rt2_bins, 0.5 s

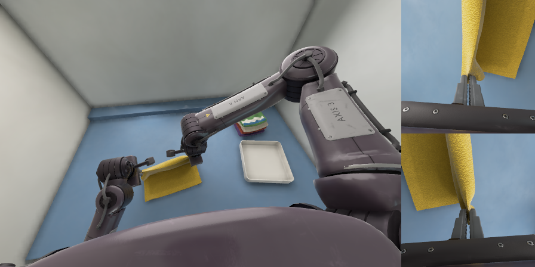R 422 -18 118, 30 5 -95, 94 16 31, 5. L 374 221 117, 31 5 -95, -94 -16 -31, 3. Base. Camera 127 -11 689, 59 -9 -80, -16 -99 0

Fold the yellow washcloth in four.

0 97 123 101 131 110 130 242 95 123 101 130 109 129 244 128 128 128
